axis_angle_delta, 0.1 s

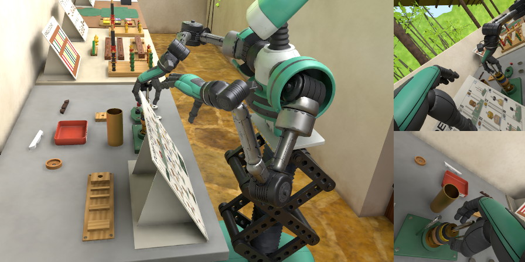R 476 -115 984, 0 1 -100, 96 -26 0, 37, tips 15 21 124, 24 72 125, 6 73 125, -10 40 66, -21 39 60. L 410 206 1118, 31 -52 -80, -41 69 -60, 96, tips 15 12 123, 21 -106 124, 4 -106 125, -13 -107 122, -28 -104 102. Base. Camera 584 1169 1536, -20 -86 -46, -98 19 7

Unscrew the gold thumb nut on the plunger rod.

right position: 0.0 0.0 -0.9; rotation: 0.64 0.09 0.76 0.1; thumb: 0.0 0.0 0.0; index: 0.0 0.0 0.0; middle: 0.0 0.0 0.0; little: 0.0 0.0 0.0
left position: 0.0 0.0 0.0
base: 0.0 0.0 0.0
